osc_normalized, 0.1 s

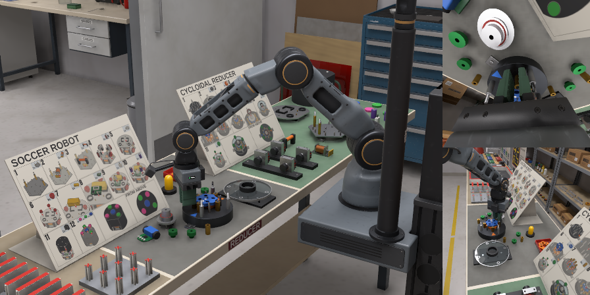R 470 298 60, 0 0 -100, 79 -61 0, 13. Base. Camera -544 1677 899, 51 -78 -37, -84 -54 -2

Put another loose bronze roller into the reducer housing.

[0.000, 0.000, 0.000, 0.000, 0.000, 0.000, 0.63, 0.000, 0.000, 0.000]
